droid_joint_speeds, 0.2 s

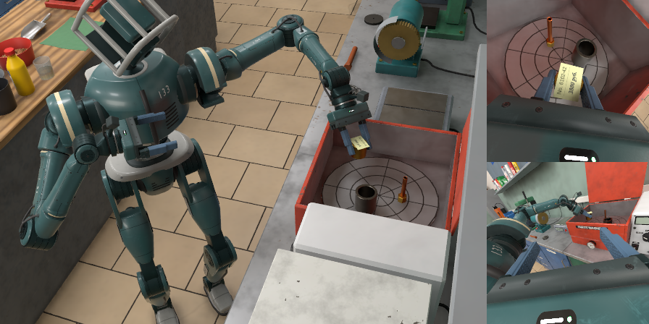R joints 46 32 -25 144 -94 54 9, 284 13 362, 8 99 -8, 99 -8 -7, 110. L joints 63 104 -62 110 -87 44 6, 449 506 204, 71 -5 -70, -6 -100 1, 44. Torso joints 432. Camera 1398 -199 1254, -69 26 -68, 42 90 -8

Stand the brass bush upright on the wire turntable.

[0.00, 0.00, 0.00, 0.00, 0.00, 0.00, 0.00, 0.00, -0.24, -0.38, -0.13, -0.33, -0.59, -0.30, 0.48, 0.74, 0.000]
